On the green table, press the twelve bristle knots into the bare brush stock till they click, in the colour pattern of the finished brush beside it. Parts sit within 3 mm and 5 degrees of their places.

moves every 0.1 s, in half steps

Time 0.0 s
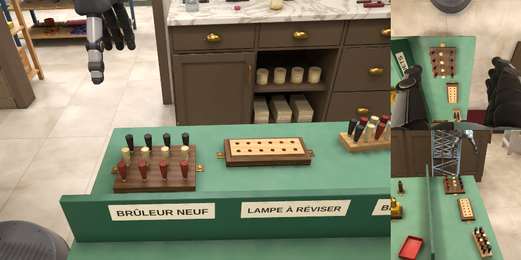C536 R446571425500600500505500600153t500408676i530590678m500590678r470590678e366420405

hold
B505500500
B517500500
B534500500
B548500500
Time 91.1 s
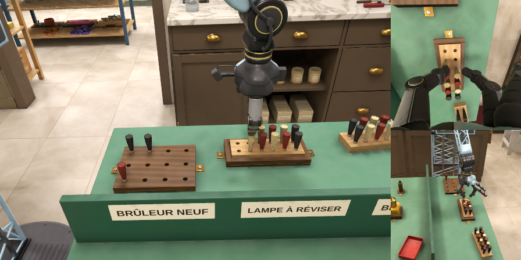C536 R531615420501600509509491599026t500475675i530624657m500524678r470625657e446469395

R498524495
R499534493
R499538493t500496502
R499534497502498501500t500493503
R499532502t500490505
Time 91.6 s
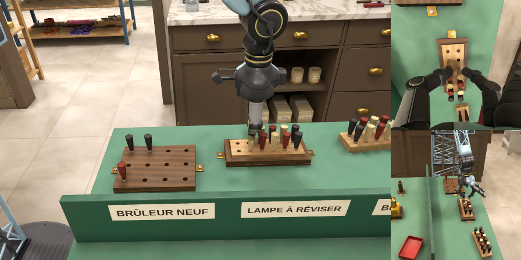C536 R531616418501600507509493599019t500482672i530624657m500524678r470625657e447470396

Rt500487506
Rt500486507
R498528503t500484507
R500506509t500483507
R496486511504500500500t500482507
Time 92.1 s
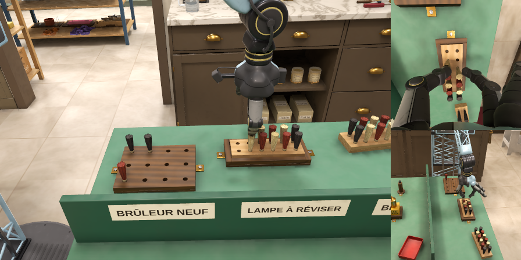C536 R531616419500600507508493599023t500478674i530624657m500524678r470625657e446470396

R477482501504502500500t500483506
R452484484503506499500
R424486471503510499500t500503499
R409490469501512498500t500509497
R401494464500512500500t500510496
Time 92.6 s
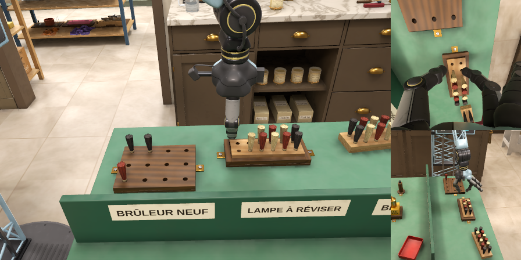C536 R515612415502600508515491598032t500468678i530624657m500524678r470625657e439459393

R398496465500512500500t500507497
R398498465501512503500
R398500465501512503500
R398502465501512503500
R398502465500512500500
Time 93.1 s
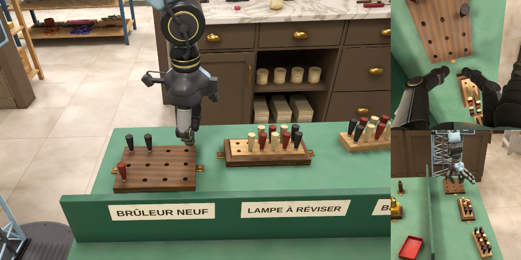C536 R493612407502600509524491597028t500473676i530624657m500524678r470625657e429446388

R400502466500512500500
R400504466499512502500
R399506464501512503500
R399508464499512502500
R399510464499514502500
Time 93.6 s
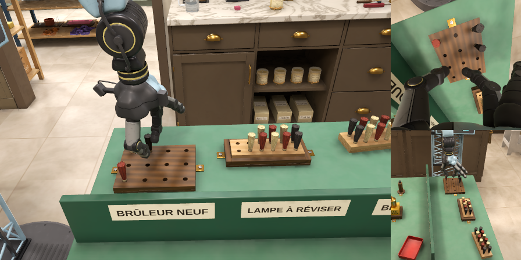C536 R465614397504600508535491593028t500473676i530624657m500524678r470625657e420438383

R403512468499512502500
R421516474501510503500
R443520479500506500500
R472530489500504500500
R489538499
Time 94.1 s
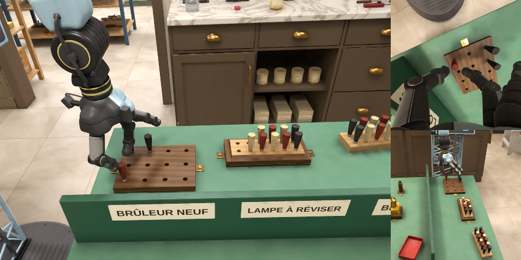C536 R450618391505600508542491590028t500473676i530624657m500524678r470625657e418437379

R499538502
R502530501
R500516500
hold
hold
hold
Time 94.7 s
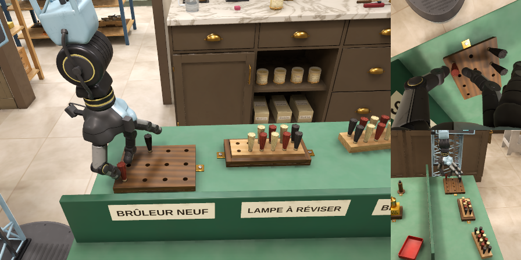C536 R450624392504600508542491590028t500473676i530624657m500524678r470625657e423442379

Rt500503500m500496500
Rt500505500m500495500
Rm500495500
Rt500505500m500495500
Rt500501500m500499500
Rt500503499i500497503m500495498r500497503
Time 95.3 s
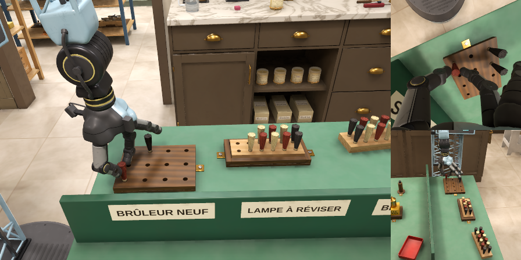C536 R450624392504600508542491590017t500478676i530624657m500518678r470625657e423442379

R500490500i500493506r500493506
R500472500m500495498r500493506
R511460504500502500500m500496499r500493505
R534460512500506500500i500496503r500494505
R562468524500508500500i500495503r500494504
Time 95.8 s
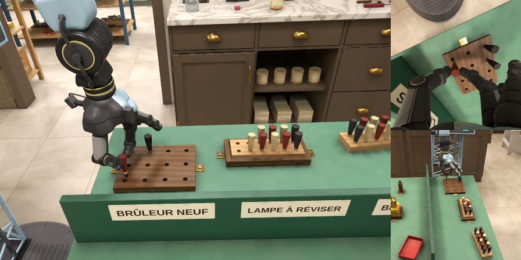C536 R451618392504600508542491590015t500479675i530618663m500517678r470616664e419437381

R583472531500510500500i500495503r500495503e508496543
R592476536500512500500i500495503r500498501e518504549
R598480537498512499500r500499501e521510549
R598486537498512499500e524516543
R598486537499512497500e526518543
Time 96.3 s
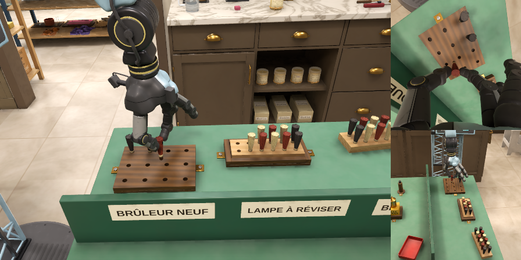C536 R473612400505600507551492586015t500479675i530611667m500517678r470612667e422439391

R598486537499512497500e527520541
R599488536499512497500e528524539
R599492536499512497500
R600490538499512497500
R598490537499512497500
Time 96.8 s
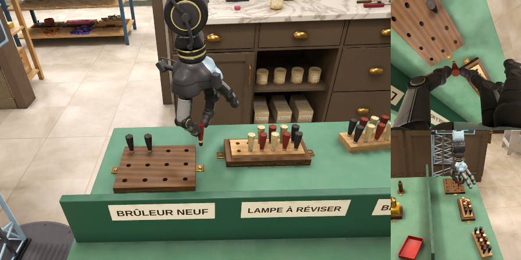C536 R500609411506600506561492579015t500479675i530611667m500517678r470611668e430445401

R598492537499512497500
R598494537499512497500
R598496537499512497500
R589498534499510497500
R570504526500508500500
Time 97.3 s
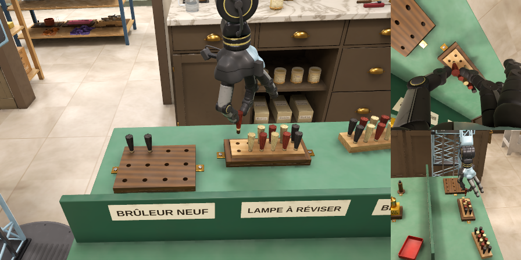C536 R524608420508600504568492573015t500479675i530611667m500517678r470611668e438456410

R544508516
R519514506501502498500
R504514500
R498512499
hold
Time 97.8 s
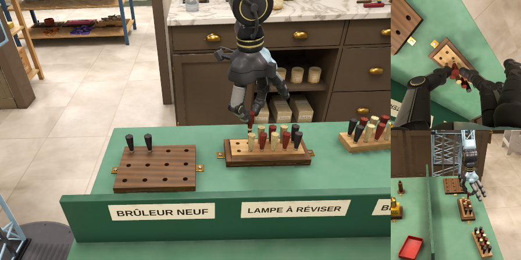C536 R530610422508600504570491571015t500479675i530611667m500517678r470611668e442461412

R498504499
hold
hold
R499520497
R499540497
R499546497
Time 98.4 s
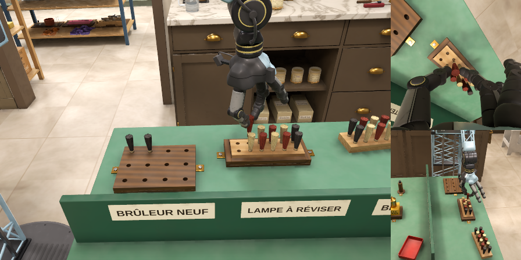C536 R530615422508600504570491571015t500479675i530611667m500517678r470611668e443463411

R503532499
R500520500
R500516500
R500510500
hold
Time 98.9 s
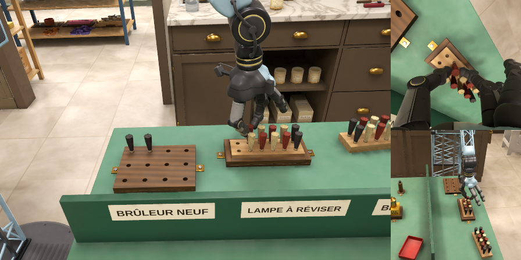C536 R530621422508600504570491571015t500479675i530611667m500517678r470611668e445467411

hold
hold
hold
R500500500t500501500m500498500
Rt500499500m500499500
R500502500m500501500
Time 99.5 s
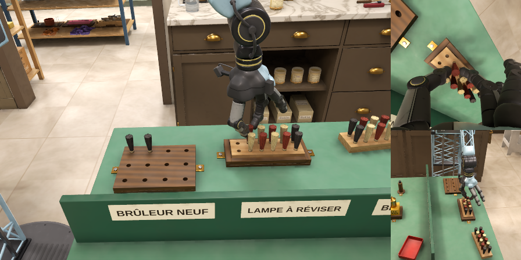C536 R530621422508600504570491571016t500478676i530611667m500518678r470611668e445467411

Rt500499500
Rt500499500m500501500
Rt500498500m500502500
Rt500496500m500504500
Rt500497500i500504497m500505500r500504497
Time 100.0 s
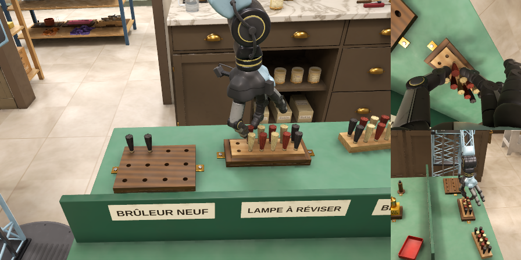C536 R530621422508600504570491571021t500476676i530611667m500520678r470611668e446467411

Ri500509494r500509494
Ri500510493r500511492
R500486500i500509493r500509493
R502464501r500505495
R510454510i500504497r500503497
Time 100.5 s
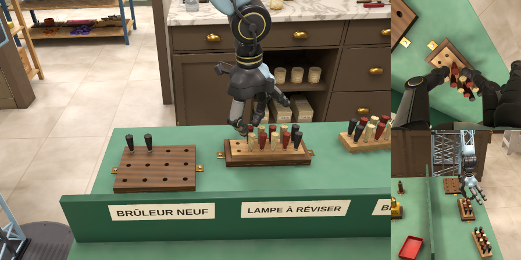C536 R530618422508600504570491571026t500474676i530622659m500524678r470622659e444466411

R524466523502500504500r500503497
R529490526504500505500i500501499r500503497
R521506516
R506514506r500503497
R499516502i500501499r500503497
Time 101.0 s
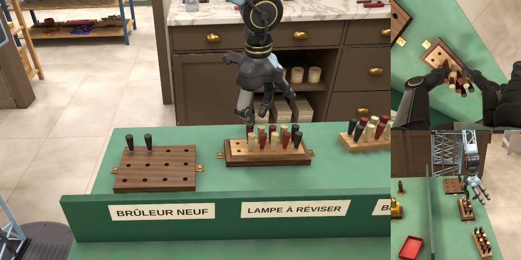C536 R534615426506600506570491571027t500474676i530624658m500524678r470620661e446468412

R498524496
R492534493r500503497
R492536493t500497502r500503497
Rt500494503r500503497
R500532500t500491505r500503497
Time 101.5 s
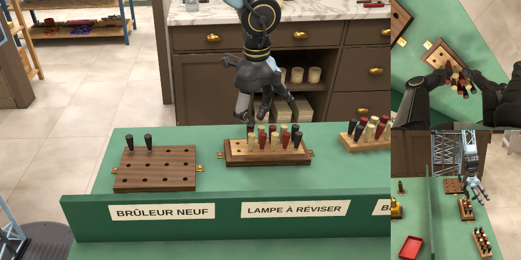C536 R533616425506600505570492571020t500481672i530625657m500524678r470617663e446468412

Rt500489506
R500532500t500487506
R500528500t500486507
R504508505t500485507r500506495
R503486506t500484507e494488506
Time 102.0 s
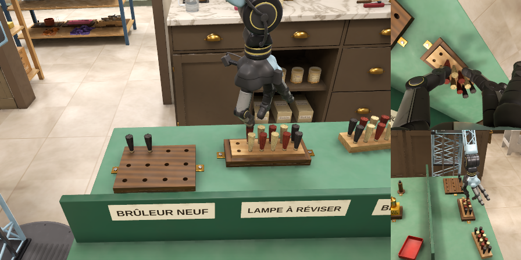C536 R534615426505600505570492571025t500475676i530625657m500524678r470617664e446468413

R484482505503496499500t500485505e486474501
R453484498501494498500r500505496e477458492
R424486492501490498500t500503498r500505496e468444484
R405490490501488498500t500508497r500505496
R398494490500486500500t500509497r500504496
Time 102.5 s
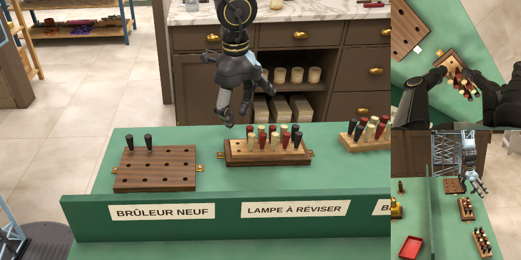C536 R519612425506600507565491576031t500469677i530625657m500524678r470622659e440458411

R397498492500486500500
R398500490499486502500t500503499
R398502490501486503500
R398502490501486503500
R396502489501486503500
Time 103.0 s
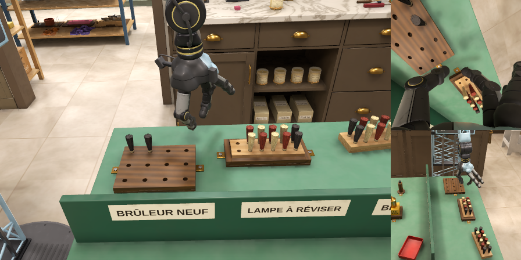C536 R493612422505600507555491583027t500473676i530625657m500524678r470624657e431446406

R398504490499486502500
R398506490499486502500
R398510490499486502500
R402514491502486501500
R420518491502488501500
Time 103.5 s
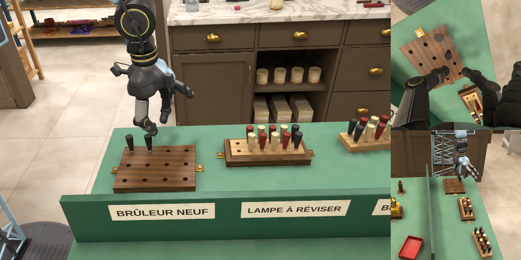C536 R468615420505600508544491589027t500473676i530625657m500524678r470624657e424439402

R444520494499492502500
R471530498499496502500
R488540500
R498540499
R503530499
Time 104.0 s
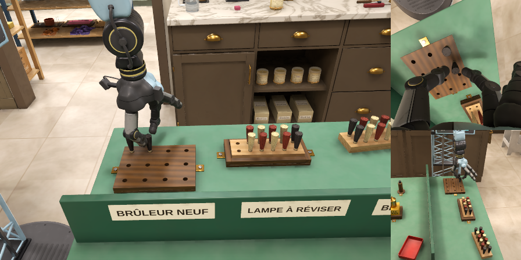C536 R463623419504600508542491591027t500473676i530625657m500524678r470624657e428442402

hold
R500504500
hold
hold
hold
Rt500504500m500496500
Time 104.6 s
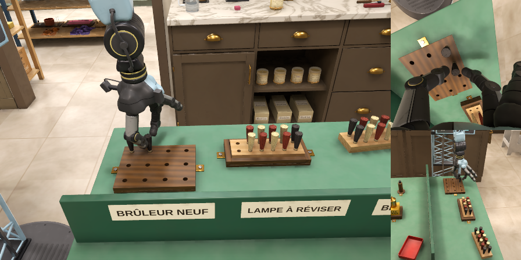C536 R463624419504600508542491591027t500473676i530625657m500524678r470624657e429444402

R500500500t500506500m500495500
Rm500495500
Rt500501500m500499500
Rt500504499i500497503m500495499r500497503
Ri500493506r500494505
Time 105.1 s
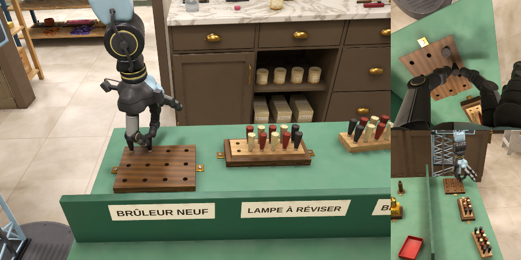C536 R463624419504600508542491591016t500479676i530624658m500518678r470623658e429444402

R500490500r500493506
R500472500t500503499i500494505m500496499r500492506
R512460500500498500500i500494504r500492506
R531458497500494500500t500503499i500495504
R561464493500490500500i500496503r500496503
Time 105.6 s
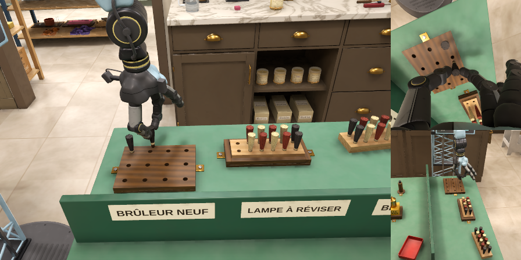C536 R467616419504600508539491592015t500479676i530614666m500518678r470613666e425440401

R581468491500486500500i500496502
R593474490500484500500e512512484
R597478491500484500500e518520485
R600482490500484500500e523526483
R600482490500484500500e524530482
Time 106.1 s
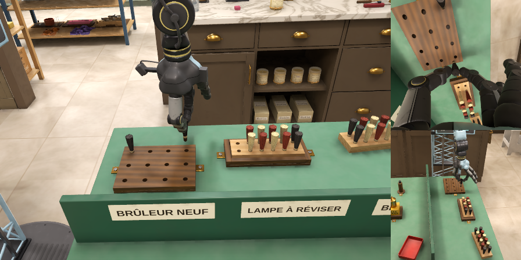C536 R490610417502600508526492596015t500479676i530610667m500518678r470611667e428443397

R600486490500484500500e528536483
R600488490501484498500e530540483
R600492490501484498500
R600492490501484498500
R590496491500486500500
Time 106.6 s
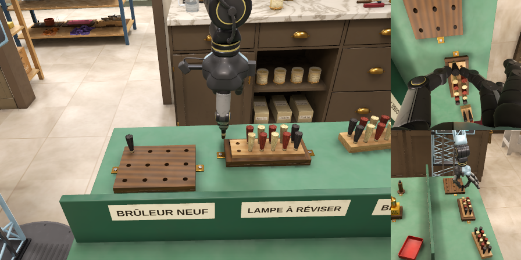C536 R515608414501600509513491599015t500479676i530610667m500518678r470611667e436453392

R570500494500490500500
R544508495499492497500
R520514497499496497500
R504516500
R499512502
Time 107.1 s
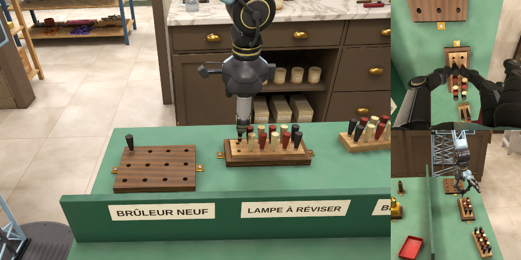C536 R523610414500600509508491599015t500479676i530610667m500518678r470611667e441461391

R498508499
hold
hold
hold
R501520503
R501538503
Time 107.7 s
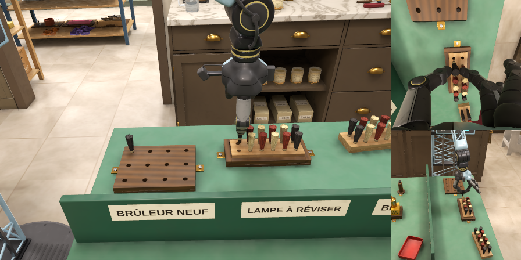C536 R523612414501600509508491599015t500479676i530610667m500518678r470611667e441462391

R501544503
R502530501
R498522499
R500518500
hold
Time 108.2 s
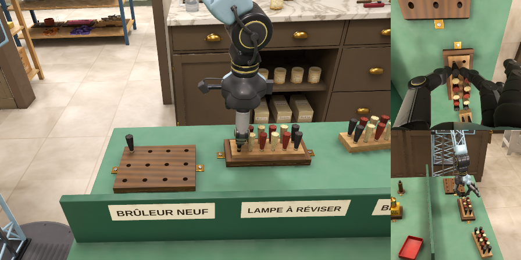C536 R523620414500600509508491599015t500479676i530610667m500518678r470611667e444467392

R500504500
hold
hold
hold
Rt500502499m500498499
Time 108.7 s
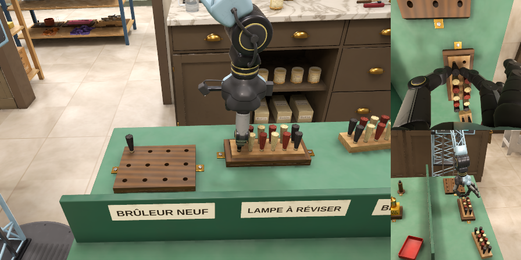C536 R523621414501600509508491599015t500479676i530610667m500518678r470611667e445467392

Rt500500499m500499500
Rt500499500m500501500
Rm500501500
Rt500499500m500501500
Rt500498500m500502500
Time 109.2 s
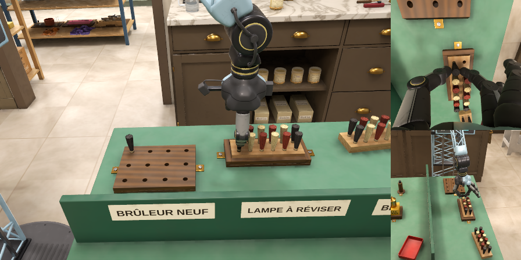C536 R523621414501600509508491599018t500478676i530610667m500519678r470611667e445467392

Rt500495500i500501499m500505500r500501499
Rt500496500i500507495r500507495
Ri500511493r500510493
Ri500511492r500510492
R499488502i500507495r500507494
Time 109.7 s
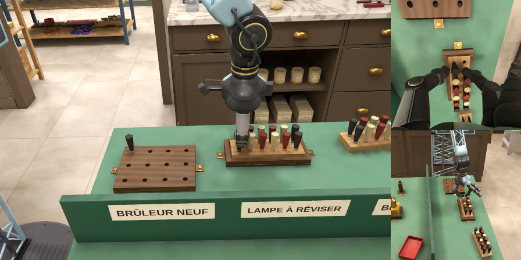C536 R523621414501600509508491599027t500474676i530622660m500524678r470621660e445467392

R501466503i500503497
R501456514i500505496
R501466531
R501490539i500503497r500501499
R503504527i500501499
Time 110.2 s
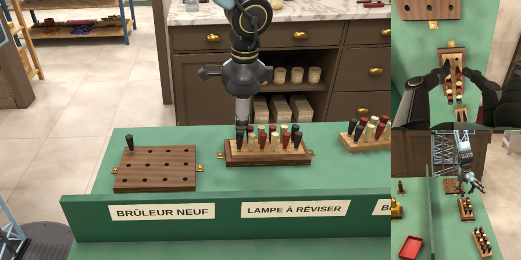C536 R523614420501600509508491599027t500474676i530625657m500524678r470624657e442463394

R500512509
R499518497
R498524495
R499534493
R499538493t500496502
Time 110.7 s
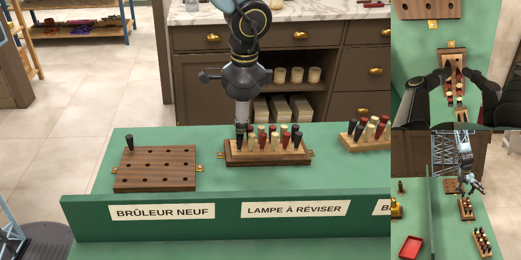C536 R523616419501600507509492599020t500481672i530625657m500524678r470624657e444465395

Rt500493504
Rt500489506
R498530503t500486507
Rt500484508
R498526503t500482508
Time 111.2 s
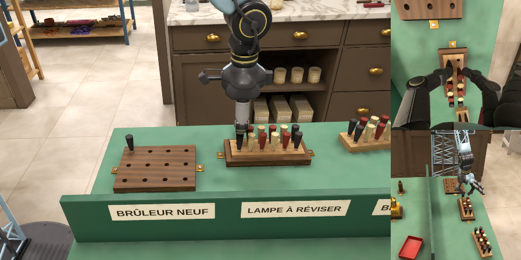C536 R523616418501600507509493599019t500482672i530625657m500524678r470624657e444465396

R500506509t500481508
R496486511t500480508
R476482510504502500500t500482506
R449484501503506499500t500487503
R422486500503512499500t500504498
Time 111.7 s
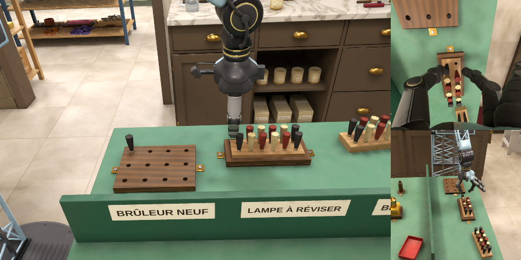C536 R517613420501600508511492599039t500461680i530625657m500524678r470624657e441460395

R406492500503514499500t500510496
R397496499500514500500t500511496
R394498497500514500500
R394498500499514502500
R395500498501514503500
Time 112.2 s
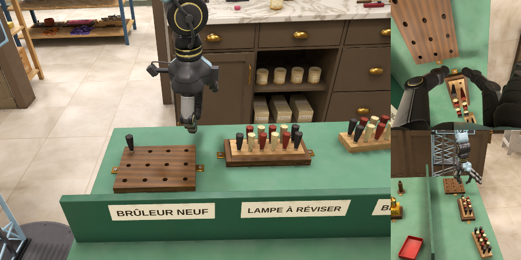C536 R491612420503600508523491597028t500472676i530625657m500524678r470624657e431446397

R397502499501514503500
R395504498500514500500
R396504501500514500500t500501500
R396506501499514502500
R395510498501514503500
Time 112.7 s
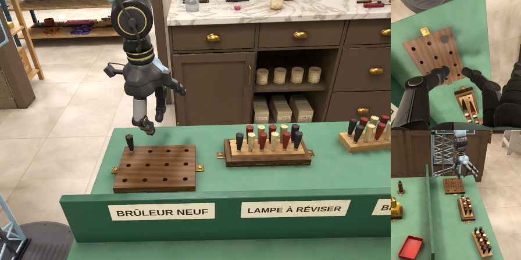C536 R465613419504600508535491593028t500473676i530625657m500524678r470624657e422438399

R400514498499512502500
R418516499499510502500
R442520502499508502500
R470530499
R489540499
